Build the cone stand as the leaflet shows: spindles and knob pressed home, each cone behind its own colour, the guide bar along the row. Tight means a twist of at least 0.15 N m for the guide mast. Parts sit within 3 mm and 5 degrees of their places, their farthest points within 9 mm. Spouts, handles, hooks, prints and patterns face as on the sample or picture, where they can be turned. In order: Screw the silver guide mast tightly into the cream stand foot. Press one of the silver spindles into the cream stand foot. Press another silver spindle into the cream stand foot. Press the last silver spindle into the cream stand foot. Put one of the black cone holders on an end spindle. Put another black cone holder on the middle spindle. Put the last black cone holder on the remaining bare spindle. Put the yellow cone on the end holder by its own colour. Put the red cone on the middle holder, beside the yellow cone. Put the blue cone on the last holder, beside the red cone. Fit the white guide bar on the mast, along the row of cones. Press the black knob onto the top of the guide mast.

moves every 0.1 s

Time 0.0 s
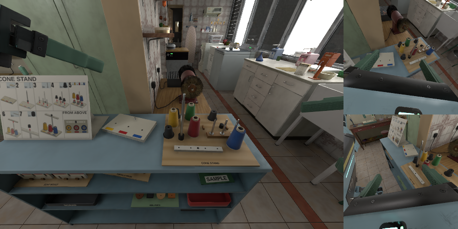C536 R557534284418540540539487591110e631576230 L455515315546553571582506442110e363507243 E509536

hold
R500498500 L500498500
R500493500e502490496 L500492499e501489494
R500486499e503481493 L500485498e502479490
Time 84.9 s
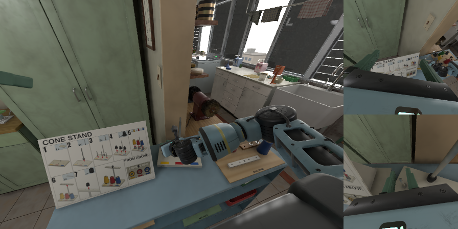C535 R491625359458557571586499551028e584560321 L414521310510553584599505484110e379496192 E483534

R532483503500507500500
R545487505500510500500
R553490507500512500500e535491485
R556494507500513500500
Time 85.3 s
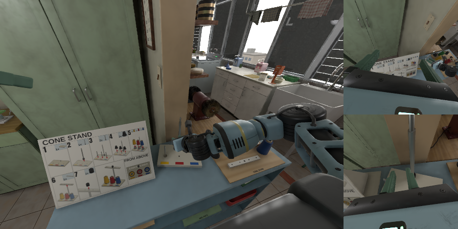C535 R510617361469557576593499538028e597555316 L414521310510553584599505484110e379496192 E483534

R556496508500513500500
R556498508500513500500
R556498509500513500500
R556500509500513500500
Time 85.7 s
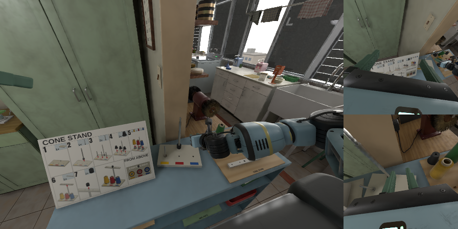C535 R532615364483557580598499521028e613555306 L414521310510553584599505484110e379496192 E483534

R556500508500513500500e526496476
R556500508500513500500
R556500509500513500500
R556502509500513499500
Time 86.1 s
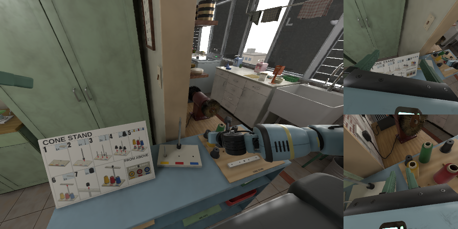C535 R560615367501557582600500499028e624554294 L414522310510553584599505484110e379496192 E483534

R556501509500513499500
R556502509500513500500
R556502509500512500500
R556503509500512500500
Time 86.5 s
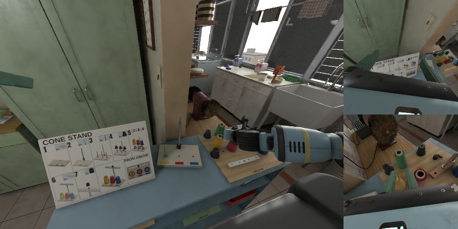C535 R585616371517557580598499480028e632555283 L414522310510554584599505484110e379496192 E483534

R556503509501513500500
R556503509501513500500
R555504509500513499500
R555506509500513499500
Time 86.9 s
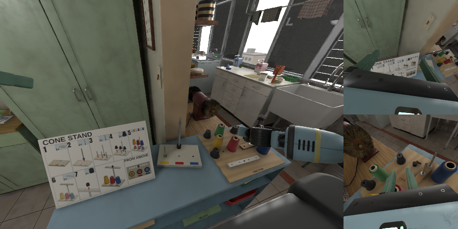C535 R609618374532556576592499462028e635555277 L414522310510553584599505484110e379496192 E483534

R554507509500512500500
R545507507500510500500
R534505506500508500500
R518503503500505500500
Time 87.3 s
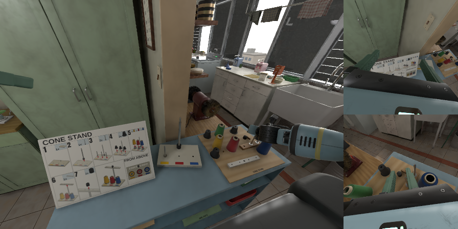C535 R629620377544556570585499448028e636556276 L414522310510554584599505484110e379496192 E483534

R505501501
R500500500
hold
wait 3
R499499500
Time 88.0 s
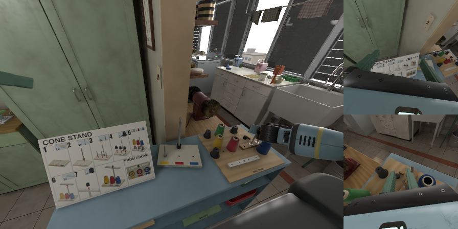C535 R631621377545556569584499446028e635556276 L414522310510554584599505484110e379496192 E483534

hold
hold
hold
R500511500
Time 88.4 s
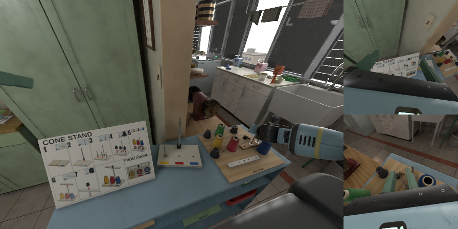C535 R631621377545556569584499446028e635556276 L414522310510554584599505484110e379496192 E483534

R500522500
R501526500500499500500
R500524500
R500521499
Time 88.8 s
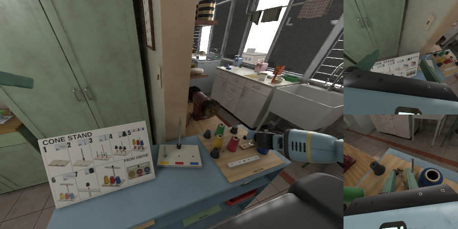C535 R631630377544556570585499447028e634558280 L414522310510554584599505484110e379496192 E483534

R500518499
R500511500
hold
hold
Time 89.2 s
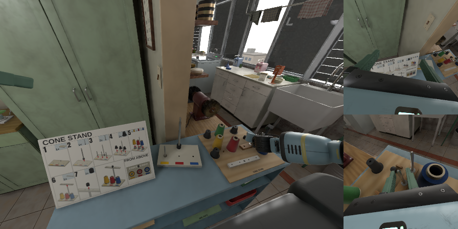C535 R631635377544556570585499447028e632559282 L414522310510554584599505484110e379496192 E483534

R500499500500500500472
hold
hold
hold
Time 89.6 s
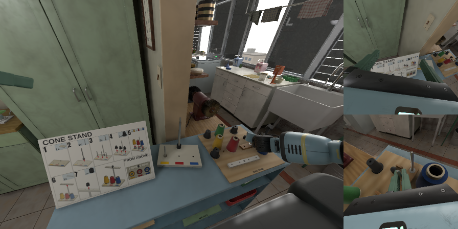C535 R631635377544556570585499447007e632559282 L414522310510554584599505484110e379496192 E483534

hold
hold
R499486500
R498471500
R492464499500498500500
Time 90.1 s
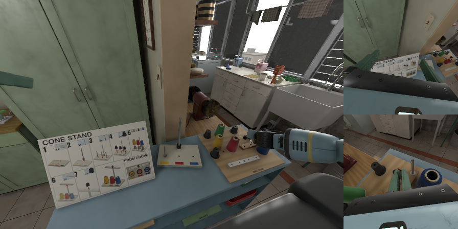C535 R630627377544556570585499447007e634557279 L414522310510554584599505484110e379496192 E483534

R484464497500495500500
R473464496500493500500
R464466496500491500500
R458470495500489500500
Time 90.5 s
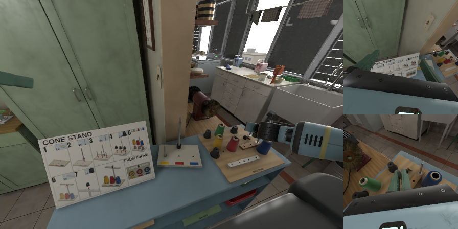C535 R619614376537557574590499456007e637555274 L414522310510554584599505484110e379496192 E483534

R455475493500488500500
R451482492500488500500
R449489492500488500500
R447494492500488500500
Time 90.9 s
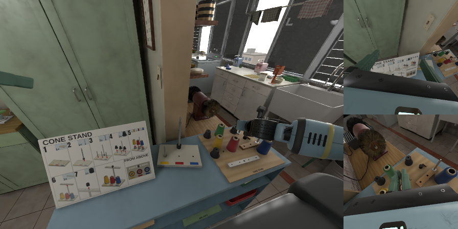C535 R595605372521557580597499475007e636554275 L414522310510554584599505484110e379496192 E483534

R446498492500488500500
R446501492500487500500e491497519
R447503491500487501500
R447504491500488501500
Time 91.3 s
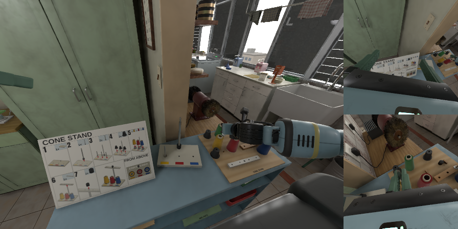C535 R574605369507557582600499492007e632554283 L414522310510554584599505484110e379496192 E483534

R448508490500488500500
R448510491500488500500
R448511490500488500500
R448512490500489500500
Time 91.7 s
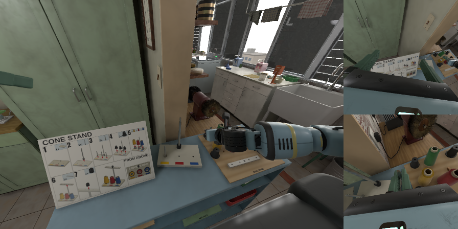C535 R548610365491557582599499512007e624556295 L414521310510554584599505484110e379496192 E483534

R448513490500489500500e473505528
R449514491500488500500e471505526
R449515490500488500500e471508524
R451518490500489500500e469511522
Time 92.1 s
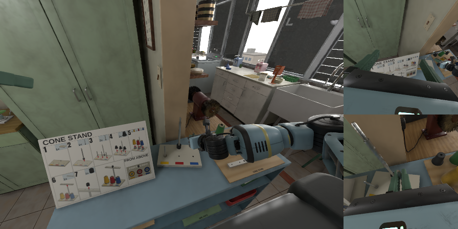C535 R525617362477557579596499529007e611559307 L414522310510554584599505484110e379496192 E483534

R454521491500490500500e469513520
R463521492500492501500
R474524493500494501500
R486524497500496500500
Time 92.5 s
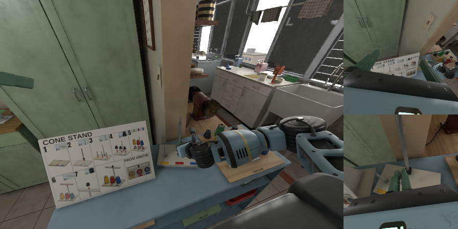C535 R511627359468556576592499539007e600565314 L414522310510554584599505484110e379496192 E483534

R494523499
R498514499
R499505499
hold
hold
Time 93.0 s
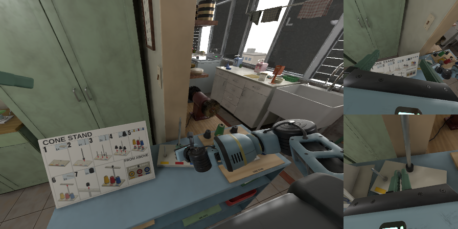C535 R510632359468557576592499540007e597569314 L414522310510554584599505484110e379496192 E483534

hold
hold
R501499500
R501499501
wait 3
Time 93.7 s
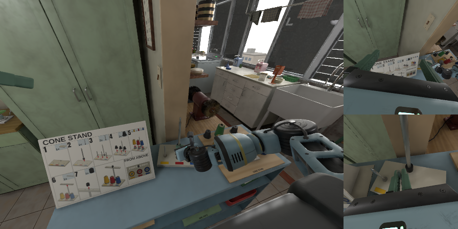C535 R510632359468557576592499540007e598569314 L414522310510554584599505484110e379496192 E483534

R500503499
R500506499501500500500
R500507499
R501507499
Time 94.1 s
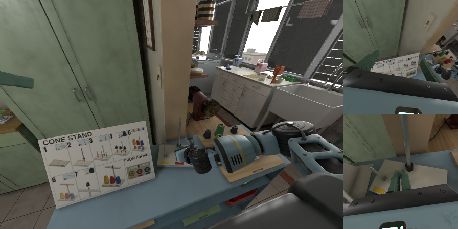C535 R510634359468556576592499540007e597570314 L414522310510554584599505484110e379496192 E483534

R501509500
R500509501
R499506500
R500503500
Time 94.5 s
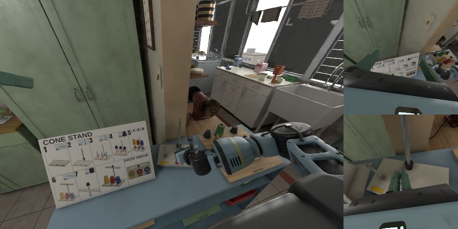C535 R510636359467556576592498540007e597572314 L414522310510553584599505484110e379496192 E483534

hold
hold
R501507500498500500500
R501511499
R502514498497500499500
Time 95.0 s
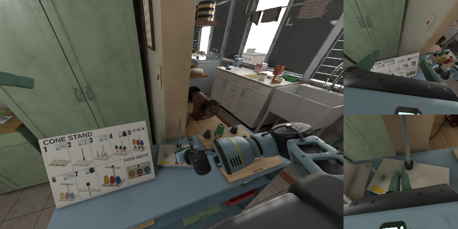C535 R510637359467555576592499540007e597572314 L414522310510553584599505484110e379496193 E483534

R503518498496500498500
R503522497495500498500
R504525497495500498500
R504526497
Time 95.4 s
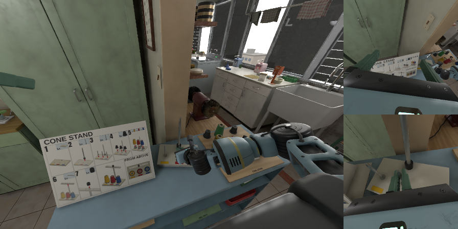C535 R510637360467556576592499540007e597572315 L414522310510553584599505484110e379496194 E483534

R504526497494500497500
R500502503500500500500 L500501504
hold
hold
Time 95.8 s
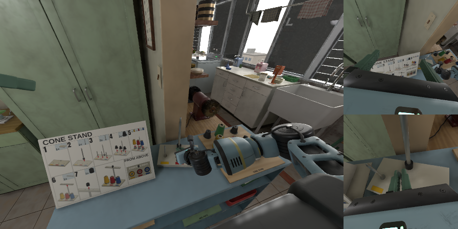C535 R510636358467556576592499540007e598572313 L414523310510554584599505484110e379496192 E483534

hold
hold
R500500503
R500499503
